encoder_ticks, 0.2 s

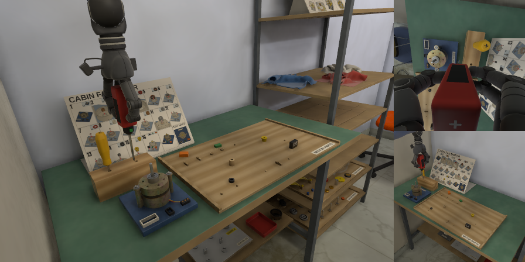R joints 98 9 -109 84 -73 9 162, 811 93 238, 1 1 -100, 100 7 1, 35, tips 0 -32 158, 15 25 160, -15 25 160. Torso joints 896. Base. Camera 193 267 445, 78 -50 -39, -56 -82 -7
3167,2147,812,3004,1218,2153,3888,35,0,-32,158,15,25,160,-15,25,160,896,0,0,2048

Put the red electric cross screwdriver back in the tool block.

3160,2142,798,2938,1224,2163,3853,20,0,-9,147,15,6,150,-15,5,151,897,0,0,2048
